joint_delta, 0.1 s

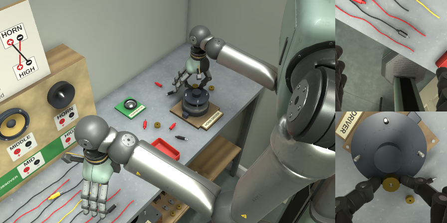R joints -11 -3 24 111 7 -100 -51, 359 -387 109, 0 0 -100, 94 33 0, 27, tips 0 -24 145, 23 83 143, 0 21 146, -23 83 143. L joints 10 3 -10 104 11 -114 90, 501 194 201, 0 0 -100, 0 -100 0, 126, tips 0 76 145, 23 -74 147, 0 -74 147, -23 -74 147. Torso joints 923. Base. Camera 226 616 1001, 17 -67 -72, -97 -25 1

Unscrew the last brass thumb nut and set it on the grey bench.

R493503474507502498524503t500499500i500513491m500502500r500516489 L500500500499500500500500 B500500500
